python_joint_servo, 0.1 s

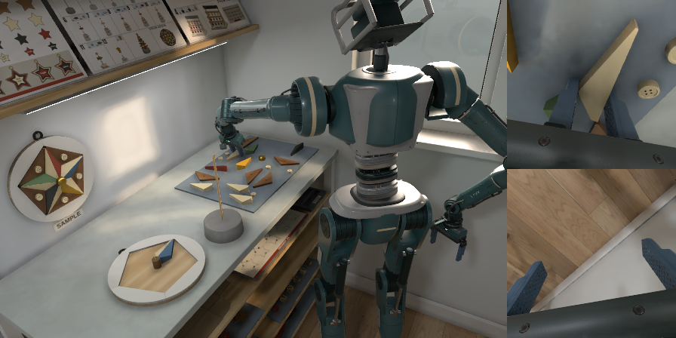R joints -44 38 -21 91 -163 37 -81, 39 -334 630, 0 2 -100, 95 33 1, 110. L joints 75 44 -110 43 126 -47 -56, 601 412 883, 28 -24 -93, 66 75 0, 29. Torso joints 505. Base. Camera -1056 490 1700, 87 -8 -48, -13 -99 -8
right.servo_j([-0.767, 0.665, -0.371, 1.591, -2.845, 0.638, -1.408])
right.gripper.move(0.110)
left.servo_j([1.315, 0.766, -1.922, 0.755, 2.196, -0.827, -0.975])
left.gripper.move(0.029)
torso.move(0.505)
base.move(0.000, 0.000, 0.000)

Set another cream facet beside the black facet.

left.servo_j([1.315, 0.766, -1.922, 0.753, 2.197, -0.828, -0.975])
left.gripper.move(0.023)
